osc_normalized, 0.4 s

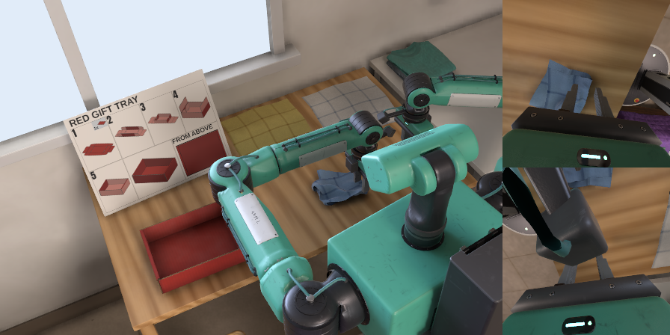R 417 -322 863, -1 1 -100, 99 -13 -1, 37. L 428 -164 812, 0 0 -100, -99 11 0, 33. Base. Camera -402 554 2040, 63 -29 -72, -51 -86 -9

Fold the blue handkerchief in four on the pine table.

[0.000, 0.000, 0.000, 0.000, 0.000, 0.000, 0.33, -0.001, -0.019, -0.172, 0.003, 0.003, 0.000, 0.40, 0.000, 0.000, 0.000]
